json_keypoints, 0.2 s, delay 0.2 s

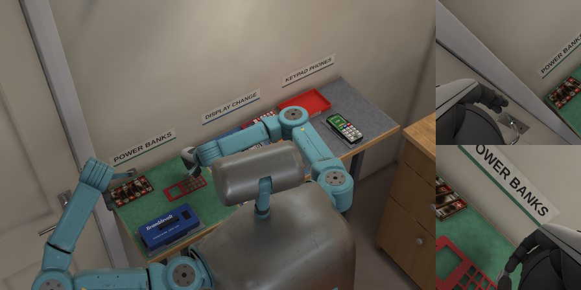R 535 -39 56, 4 0 -100, 100 0 4, 2, tips 18 34 106, 19 57 108, 6 44 63. L 413 299 323, 0 0 -100, -100 0 0, 96, tips 15 12 123, 21 -106 124, 4 -106 125. Base. Camera -582 491 1551, 58 -33 -74, -53 -84 -4
{"right": {"points": [530.0, -38.5, 175.5, 524.5, -38.7, 55.1, 546.3, -38.8, 56.1], "thumb": [18.0, 34.0, 106.2], "index": [18.8, 57.5, 108.0], "middle": [6.4, 44.2, 63.4]}, "left": {"points": [413.0, 299.5, 443.3, 355.0, 299.3, 323.4, 471.0, 299.4, 323.3], "thumb": [15.2, 12.0, 123.1], "index": [21.2, -105.7, 124.2], "middle": [4.1, -106.2, 125.3]}, "base": [0.0, 0.0, 0.000]}

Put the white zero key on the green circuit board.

{"right": {"points": [528.0, -138.7, 183.8, 522.2, -138.5, 63.5, 541.4, -143.9, 64.2], "thumb": [18.7, 38.9, 103.2], "index": [19.3, 53.3, 105.6], "middle": [6.4, 44.2, 63.3]}, "left": {"points": [413.0, 299.4, 443.4, 355.1, 299.4, 323.4, 471.1, 299.4, 323.5]}, "base": [0.0, -0.1, 0.000]}
